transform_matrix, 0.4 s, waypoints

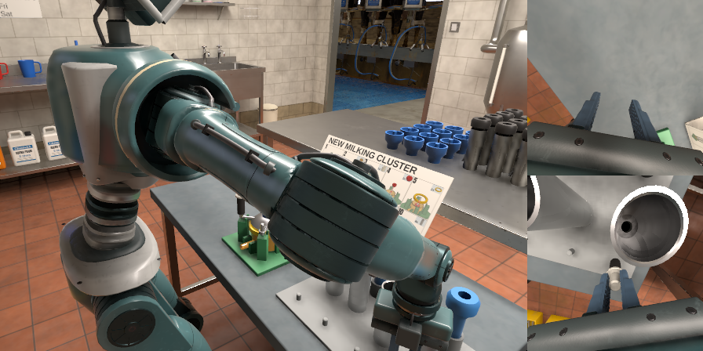R 297 -495 72, -1 0 -100, 50 -86 0, 16. L 369 330 134, 0 0 -100, 79 -62 0, 46. Base. Camera -132 -722 601, 50 76 -40, 84 -55 1
right matrix: 0.863 0.505 -0.007 0.297 0.505 -0.863 -0.003 -0.495 -0.008 -0.001 -1.000 0.072; gripper: 0.016
left matrix: 0.619 0.785 -0.003 0.369 0.785 -0.619 -0.003 0.330 -0.004 0.000 -1.000 0.134; gripper: 0.046
base: 0.000 0.000 0.000

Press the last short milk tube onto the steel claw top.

right matrix: 0.863 0.505 -0.006 0.297 0.505 -0.863 -0.003 -0.495 -0.006 0.000 -1.000 0.080; gripper: 0.000
left matrix: 0.619 0.785 -0.003 0.369 0.785 -0.619 -0.003 0.330 -0.004 -0.001 -1.000 0.134
